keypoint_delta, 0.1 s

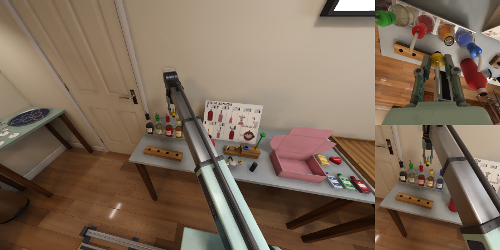R -95 484 696, 0 100 0, 98 0 19, 28. Camera 756, 0 65 76, 100 0 0

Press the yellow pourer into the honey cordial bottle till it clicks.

R524516517529499511475499490
